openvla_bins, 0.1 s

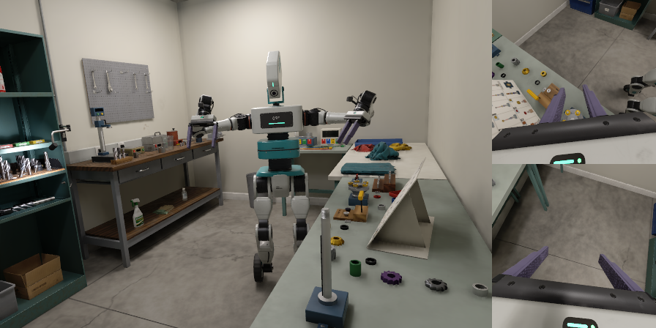R -235 -95 1682, -6 96 -28, -96 2 28, 128. L 480 -113 1602, -52 85 -6, -34 -15 93, 44. Base. Camera 1325, -7 -98 -19

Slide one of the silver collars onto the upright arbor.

128 128 128 128 128 128 255 128 128 128 128 128 128 88 150 128 135
